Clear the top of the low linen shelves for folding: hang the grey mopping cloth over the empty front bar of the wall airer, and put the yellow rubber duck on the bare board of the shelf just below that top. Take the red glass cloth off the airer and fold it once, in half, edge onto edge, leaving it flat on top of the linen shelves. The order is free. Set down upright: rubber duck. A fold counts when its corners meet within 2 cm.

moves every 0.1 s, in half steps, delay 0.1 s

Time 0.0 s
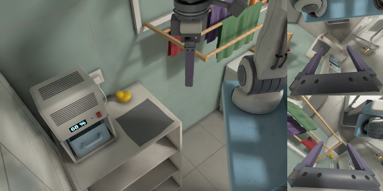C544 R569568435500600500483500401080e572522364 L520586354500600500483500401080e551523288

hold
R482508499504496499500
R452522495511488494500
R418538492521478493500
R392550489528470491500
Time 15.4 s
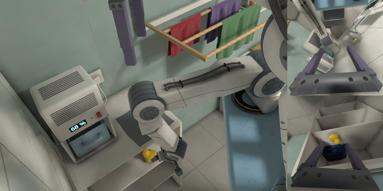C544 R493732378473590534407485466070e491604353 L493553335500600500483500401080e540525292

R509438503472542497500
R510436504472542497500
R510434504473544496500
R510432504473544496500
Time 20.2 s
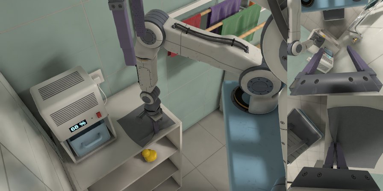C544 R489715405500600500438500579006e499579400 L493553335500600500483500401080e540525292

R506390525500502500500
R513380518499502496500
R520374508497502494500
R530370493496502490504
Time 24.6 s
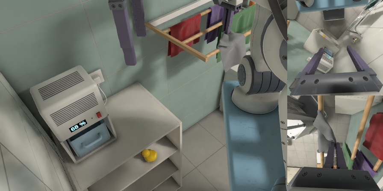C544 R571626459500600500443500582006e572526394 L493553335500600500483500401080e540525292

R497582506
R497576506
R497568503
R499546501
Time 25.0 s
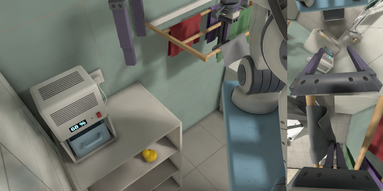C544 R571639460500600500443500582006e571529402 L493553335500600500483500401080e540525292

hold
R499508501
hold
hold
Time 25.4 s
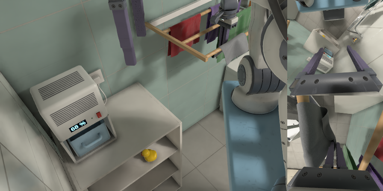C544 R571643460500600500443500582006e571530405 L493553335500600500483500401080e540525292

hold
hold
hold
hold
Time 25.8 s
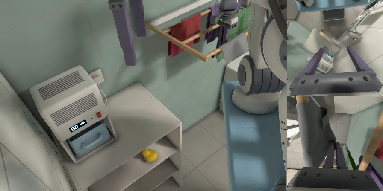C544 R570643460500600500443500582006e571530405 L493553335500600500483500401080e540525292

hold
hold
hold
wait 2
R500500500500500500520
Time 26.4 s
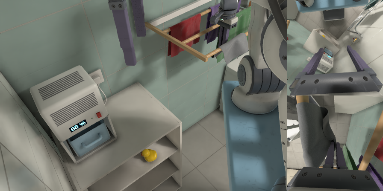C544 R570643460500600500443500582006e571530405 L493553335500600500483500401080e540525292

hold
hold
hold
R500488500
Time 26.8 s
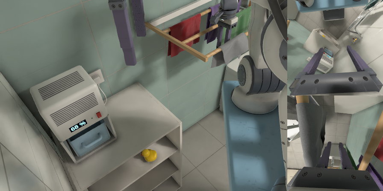C544 R570643460500600500443500582026e571530405 L493553335500600500483500401080e540525292

R500458500
R500422503
R499394504
R492380503501500499500
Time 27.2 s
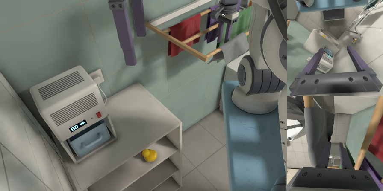C544 R570636460500600500443500582026e571529402 L493553335500600500483500401080e540525292

R479378499504498496500
R459390488507498490500
R432418475513496482500
R408448465518496476500
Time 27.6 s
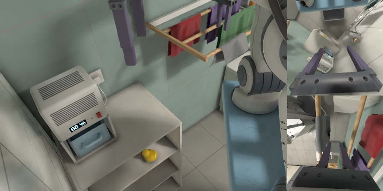C544 R566617459503600503442500581026e570525392 L493553335500600500483500401080e540525292

R389474458522494472500
R379488454524494470500
R375494453525494469500
R374498451525496469500
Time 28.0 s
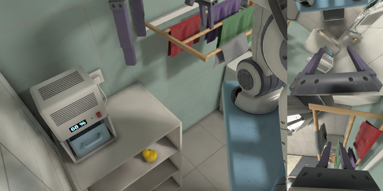C544 R549613453519597515439500580026e566523382 L493553335500600500483500401080e540525292

R374498451525496469500
R375504456527494467500
R382516466528494466500
R395532475528492466500
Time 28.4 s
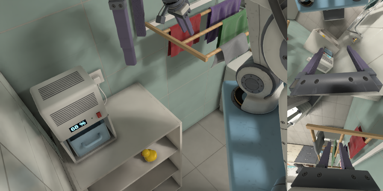C544 R529613446536589529437500578026e558524382 L493553335500600500483500401080e540525292

R411548488525488463500
R429558501520486460500
R446568509517486457500
R459576519518488456500
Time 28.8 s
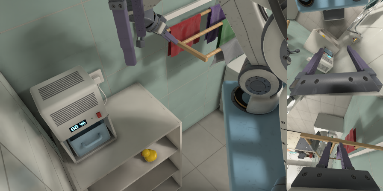C544 R515620444551575543433504574026e539531387 L493553335500600500483500401080e540525292

R466580523521488456500
R469584526524488459500
R469586529525488460500
R469588531528486463500
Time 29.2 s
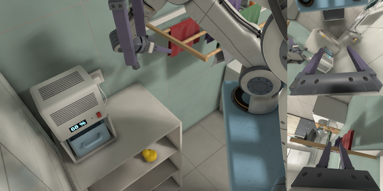C544 R509633447564555554430513570026e519545392 L493553335500600500483500401080e540525292

R468590533531484466500
R468592536534484469500
R473596547538486473500
R486594560542488477500
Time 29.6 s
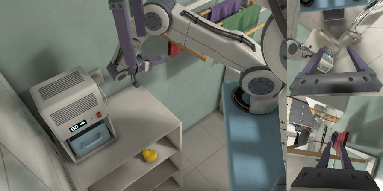C544 R504647453568531566428515567026e504565395 L493553335500600500483500401080e540525292

R506584576544492481500
R523568582542496488500
R532550576537500494500
R530532558528500497500
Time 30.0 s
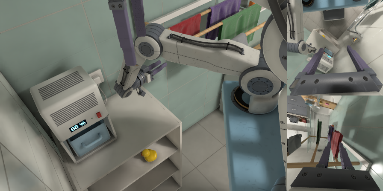C544 R505660464568508573426506567026e497590401 L493553335500600500483500401080e540525292

R520516534
R510506515
R503502506
hold
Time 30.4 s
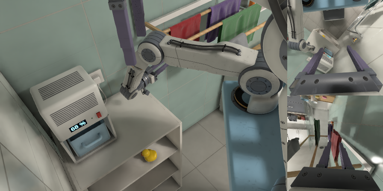C544 R508663470568500573427500568026e498600406 L493553335500600500483500401080e540525292

hold
R510504513
R521508524
R529512534
R531512537
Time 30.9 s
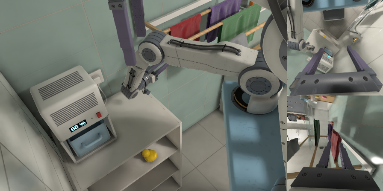C544 R509664472568500573427500568026e499600407 L493553335500600500483500401080e540525292

R530510535
R527506532
R524504530
R521500527
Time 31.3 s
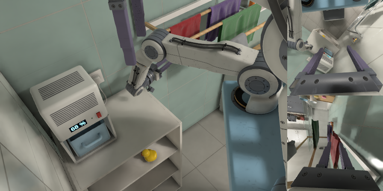C544 R514666478568500573427500568026e501601412 L493553335500600500483500401080e540525292

R520500525
R520500525
R517500525
R517500525
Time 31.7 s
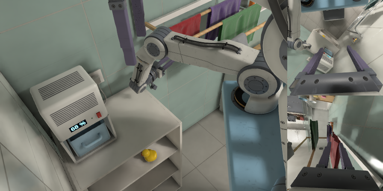C544 R517666482568500573427500568026e503601415 L493553335500600500483500401080e540525292

hold
R507500510
hold
hold
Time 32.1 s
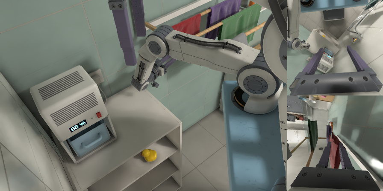C544 R519666485568500573427500568026e505601417 L493553335500600500483500401080e540525292

hold
hold
R500498500500500500493 L500500500500500500493
hold
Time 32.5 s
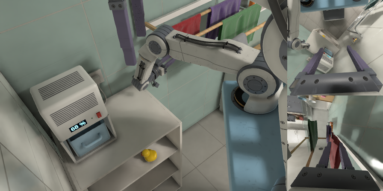C544 R520666485568500573427500568025e505601417 L493553335500600500483500401078e540525292

R501500499500500500493 L500500500500500500493
hold
R500500500500500500496 L500500500500500500493
hold
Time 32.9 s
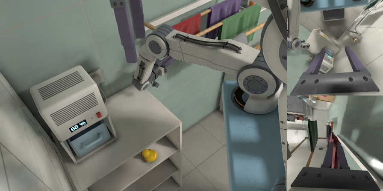C544 R520666485568500573427500568007e505601417 L493553335500600500483500401059e540525292

R500500500500500500497 L500500500500500500493
hold
L501500499500500500493
hold
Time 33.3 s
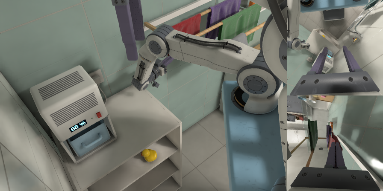C544 R520666485568500573427500568002e505601417 L493553335500600500483500401045e540525292

R500498500500500500497 L500500500500500500493
hold
L500500500500500500493
R500500500500500500504
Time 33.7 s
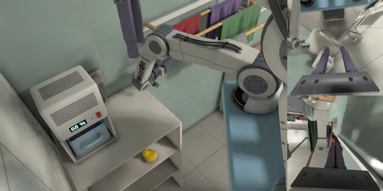C544 R520666485568500573427500568002e505601417 L493553335500600500483500401031e540525292

L501498499500500500493
hold
hold
L500500500
R500504483497502503500 L493506504501496501500
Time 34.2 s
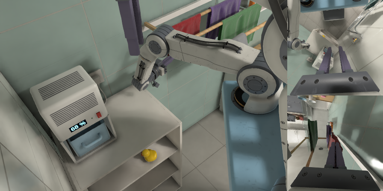C544 R520666485568500573427500568002e505601417 L493553335500600500483500401024e540525292

R500510455492504509500 L479516513503488503500
R498516425486508514500 L461532520506478506497
R498518402480510520500 L442550530510468507500
R494518393476510524500 L430560534513462510500
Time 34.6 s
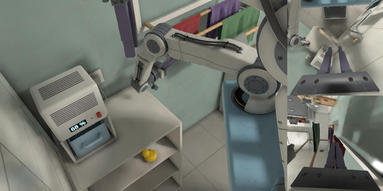C544 R520667478569507572428500569002e503598415 L489556337498600502490501401021e540525292

R488512387472508528500 L424566537514458511500
R479502387469506531500 L424568535516456510500
R475492391466502534500 L425570533516454510500
R468484398465500536500 L427570532518454510500
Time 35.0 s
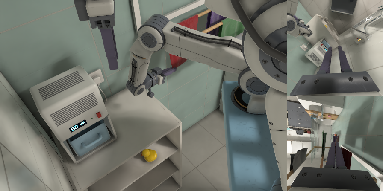C544 R517669460569528567430500572002e500586406 L477566343492599508513509401021e537526293

R467480405463498534500 L428570530518454510500
R464476411463496534500 L430570529518456510500
R463472418463492531500 L434570527518456510500
R461466425462488530500 L437570527520456508500
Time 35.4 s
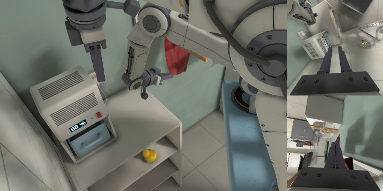C544 R512666445560553560429500570002e503568396 L466578348484598515537520409021e534527294

R460462435462484527500 L442572527521458507500
R461458445463480526500 L445572527521458507500
R461456454463476523500 L451572530523458508500
R463454461465472521500 L455572531524458507500
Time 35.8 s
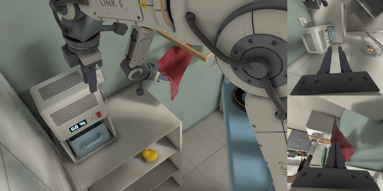C544 R506660435545573552423503563002e511552390 L456590352476595521556531423021e531528296

R463452466465468519500 L459572533525458505500
R463450472466468517500 L465572536527460504500
R466450478468466516500 L471572538527460504500
R466448480469466514500 L481572543530462504500
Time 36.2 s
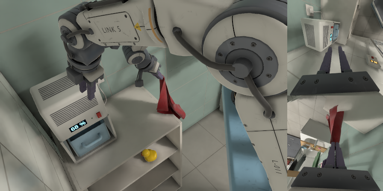C544 R500652429529586542413505548002e522541387 L450601358468591527571542443021e528529297

R467448482470464513500 L489570545531464503500
R469446483472462512500 L499570550534464503500
R470446485472460512500 L507570552534466503500
R473444487473458510500 L519568558535468501500
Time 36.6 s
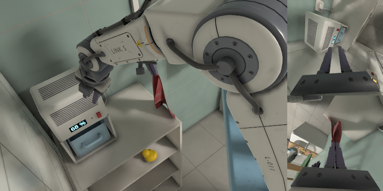C544 R495644426515594531405505529002e532534385 L448613365460585535579551467021e526531300

R474444489475456509500 L529566562538470498500
R476444490476456504500 L542564566540472497500
R480446492477454503500 L554562567541474495500
R482446493480454500500 L570558569542476494500
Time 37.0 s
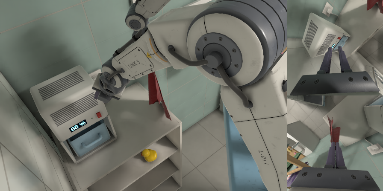C544 R490635424504598520400503506002e540530384 L452624375454577544583554492021e526533305

R484446496482452502500 L581552569542480491500
R487446496483452500500 L594546567545482488500
R489448497484452499500 L607540566545486486500
R490448499486452497500 L616536561545490486500
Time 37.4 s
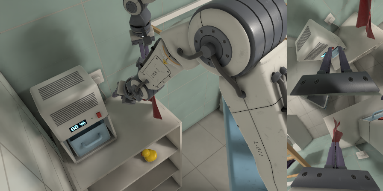C544 R488626424500599510402502479002e544528384 L465632386452567556586550514021e527535311

R492448500489452497500 L623530554545492483500
R493448501489452497500 L629526546544496481500
R493450501489454497500 L632520537544498478500
R494460500490462499500 L620512526539500480500
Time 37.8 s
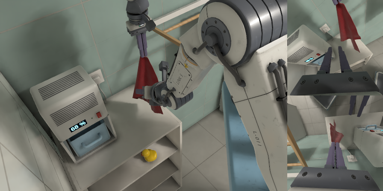C544 R487618424500600503411501454002e545528385 L485638394455556569589536529021e531537318

R497474500 L599508516531500483500
R500488500497488500500 L567502509521500487500
L537500505
hold
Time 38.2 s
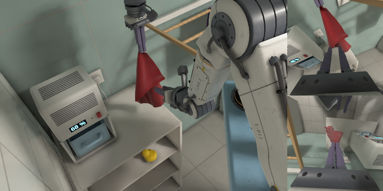C544 R486614424500600500418500443002e545528386 L500639397459548578591522534021e536539324

hold
hold
hold
hold
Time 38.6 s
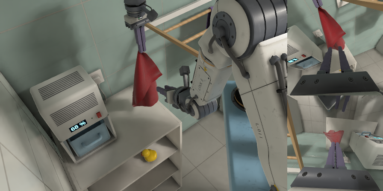C544 R486614424500600500418500442002e545528386 L501639398460547578592521534021e537539325

hold
hold
hold
hold
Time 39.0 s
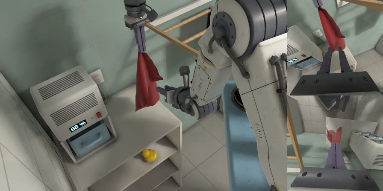C544 R486614424500600500418500443002e545528386 L501639397460547578592521534021e536539325

hold
hold
hold
hold
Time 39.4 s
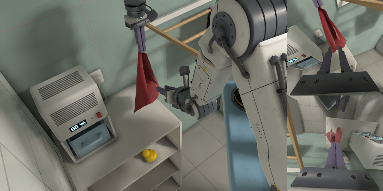C544 R486614424500600500418500443002e545528386 L501639397460547578592521534021e536539325

hold
hold
hold
hold
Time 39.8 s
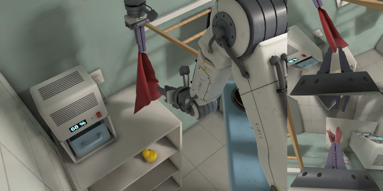C544 R486614424500600500418500443002e545528386 L501639397460547578592521534021e536539325

hold
hold
hold
hold
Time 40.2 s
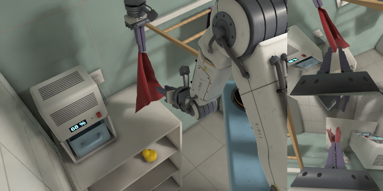C544 R486614424500600500418500443002e545528386 L501639397460547578592521534021e536539325

hold
hold
hold
hold
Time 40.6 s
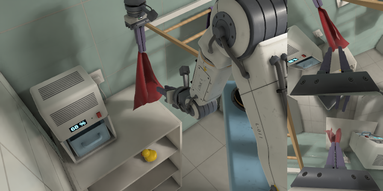C544 R486614424500600500418500443002e545528386 L501639397460547578592521534021e536539325

hold
hold
hold
hold
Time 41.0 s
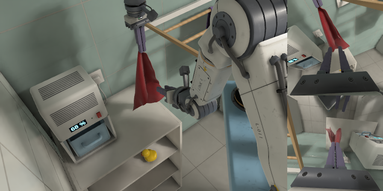C544 R486614424500600500418500443002e545528386 L501639397460547578592521534021e536539325

hold
hold
hold
hold
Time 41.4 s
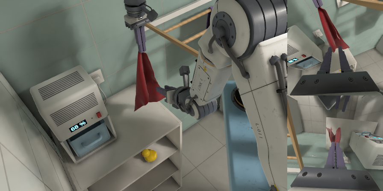C544 R486614424500600500418500443002e545528386 L501639397460547578592521534021e536539325

hold
hold
hold
hold
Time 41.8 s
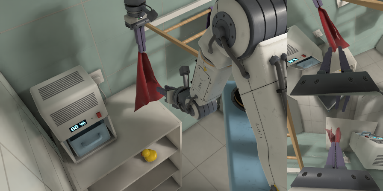C544 R486614424500600500418500443002e545528386 L501639397460547578592521534021e536539325

hold
hold
hold
hold
